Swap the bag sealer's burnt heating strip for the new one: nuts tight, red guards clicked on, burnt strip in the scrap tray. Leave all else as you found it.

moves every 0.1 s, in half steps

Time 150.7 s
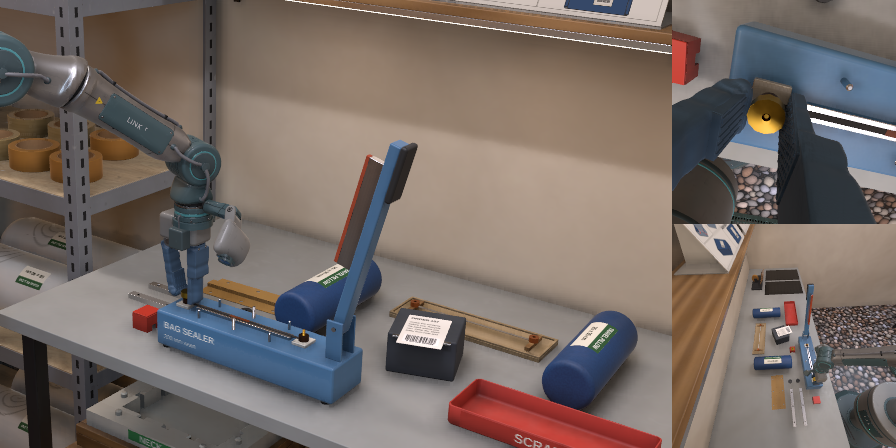C520 R448694673499600499582500443023e381581627

hold
R500496500500490500500
R502496504502452500500
R501496508502410500500
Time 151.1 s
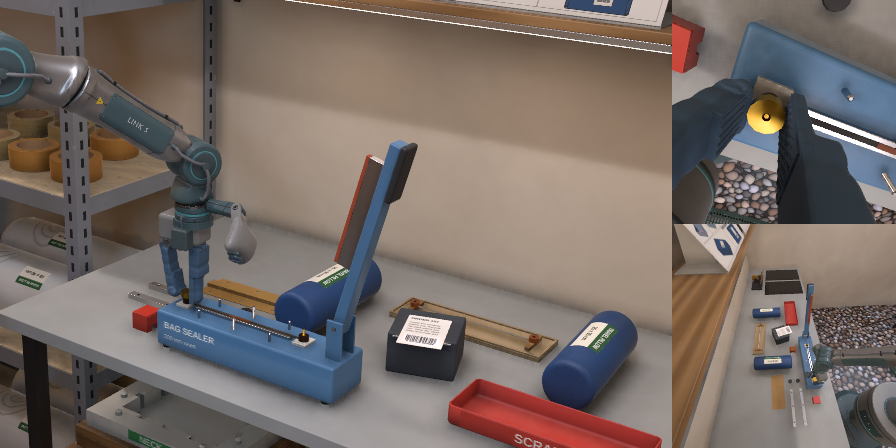C520 R448694673499600499593501463023e381581627

R501496510500388500500
R499496510500384500500
R497496510502384500500
R493496510502384500500
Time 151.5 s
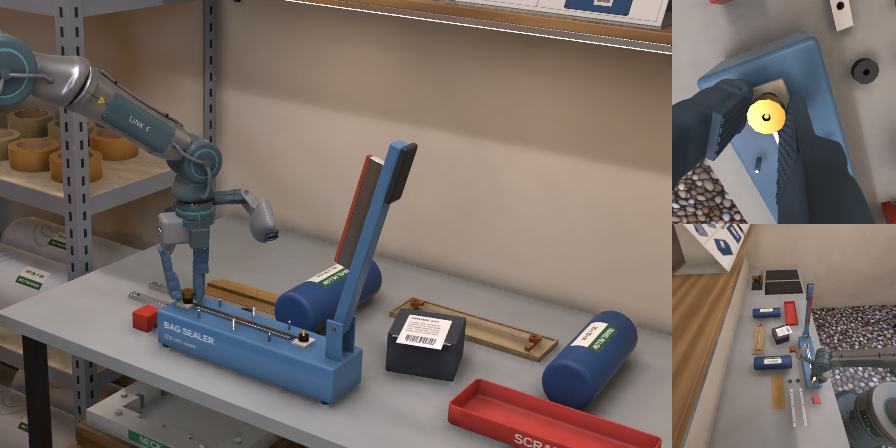C520 R448694676500600499589501546023e381582629

R491496507502384500500
R489496507502384502500
R490496505500384502500
R488496503500386500500
